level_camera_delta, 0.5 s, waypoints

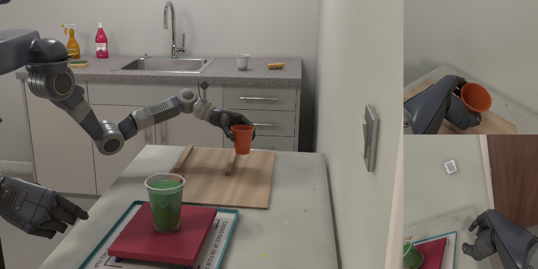R -234 403 792, 48 62 62, 79 0 -61, 18, tips 15 24 124, 15 70 125, 7 44 74, -10 40 66, -22 39 59. L 123 517 1535, 34 49 -80, -92 0 -39, 55, tips 16 -13 124, 21 -83 125, 4 -82 125, -13 -78 121, -28 -78 109. Base. Camera 646, -1 31 95, 100 2 0

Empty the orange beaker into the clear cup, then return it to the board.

R500500500t500500500i500500501m500500500r500500500l500500500 L526533595501464500485t501481497i500510499m500507499r500501500l500500500 B500500500
